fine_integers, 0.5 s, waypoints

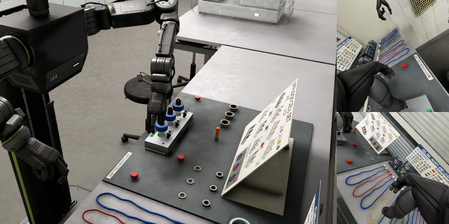R 363 -371 1026, 0 0 -100, 97 26 0, 42, tips 13 12 105, 20 66 105, 5 67 105, -8 33 55, -18 33 50. L 433 49 941, -1 1 -100, -29 96 1, 63, tips 13 -1 104, 20 -77 106, 5 -77 105, -8 -34 56, -18 -33 50. Base. Camera 858 -802 1602, -33 77 -54, 91 41 3
36253,-37086,102566,19091,24927,40,4189,1293,1220,10454,2025,6612,10528,540,6727,10491,-834,3332,5517,-1765,3326,4995,43316,4910,94135,4534,-31054,-204,6279,1293,-149,10419,2041,-7694,10557,513,-7681,10495,-842,-3375,5569,-1821,-3261,5011,0,0,0

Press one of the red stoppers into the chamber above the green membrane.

36221,-37101,102571,19086,24927,51,4217,1299,1284,10452,2024,6591,10527,540,6756,10492,-845,3346,5430,-1742,3326,5012,43528,-9329,86823,-2032,-31364,-13,6306,1308,-146,10417,2041,-7654,10553,464,-7641,10495,-844,-3375,5573,-1763,-3264,5001,-3,6,3
